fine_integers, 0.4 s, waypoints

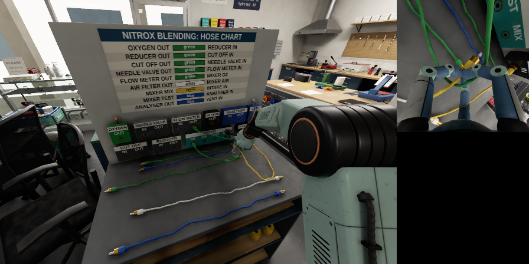R 580 -187 89, 45 0 -89, 43 -88 22, 1, tips 0 -7 134, 6 3 128, -6 9 134. Base. Head -17 32. Camera 69 184 562, 81 -25 -53, -30 -95 0
57996,-18732,8942,28532,7311,6848,94,0,-748,13362,644,340,12806,-575,896,13419,0,0,0,-3026,5529

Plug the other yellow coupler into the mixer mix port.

64887,-20017,6265,28591,5741,6645,1118,0,1234,11688,-940,-484,11456,1600,-908,10879,15,-9,-1,-3019,5531
